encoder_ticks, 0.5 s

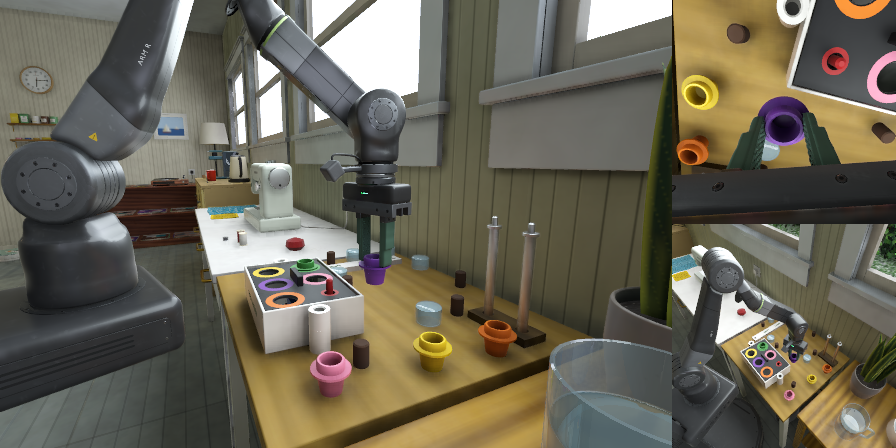R joints 31 39 92 0 49 -30, 428 -298 139, 0 0 -100, 2 100 0, 36. Torso joints 450. Base. Camera 13 -668 298, 65 73 -19, 74 -67 -1
2401,2488,3099,2048,2605,1706,36,450,0,0,2048

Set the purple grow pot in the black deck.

2301,2350,3282,2049,2563,1804,33,450,0,0,2048
